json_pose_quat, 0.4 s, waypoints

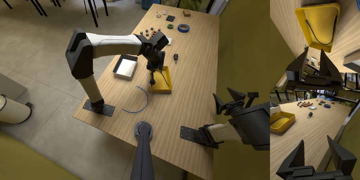R 291 -353 134, 83 44 -34, 54 -79 30, 75. L 344 1 123, 46 -35 -82, 8 93 -35, 40. Camera -96 19 628, 47 14 -87, 28 -96 0
{"right": {"position": [0.291, -0.353, 0.134], "rotation": [0.047, -0.754, -0.322, -0.571], "gripper": 0.075}, "left": {"position": [0.344, 0.001, 0.123], "rotation": [0.241, -0.003, 0.953, -0.185], "gripper": 0.040}}

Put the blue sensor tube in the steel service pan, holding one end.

{"left": {"position": [0.330, 0.033, 0.127], "rotation": [0.252, 0.204, 0.927, -0.188]}}
